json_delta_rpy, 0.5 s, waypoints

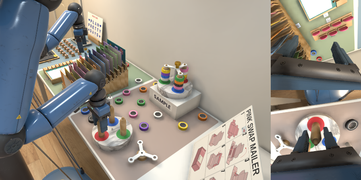R 212 -196 956, 0 0 -100, 12 99 0, 42. L 512 332 1049, 9 2 -100, 70 71 8, 94. Base. Camera -135 -709 1573, 60 55 -58, 68 -73 1

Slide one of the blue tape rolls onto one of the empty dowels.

{"right": {"position": {"x": 1.5, "y": 7.1, "z": 54.2}, "rotation": {"roll": 0.0, "pitch": 0.0, "yaw": 0.2}}, "left": {"position": {"x": 0.2, "y": 0.0, "z": -0.3}}, "base": {"forward": 0.2, "left": 0.1, "turn_left": 0.0}}
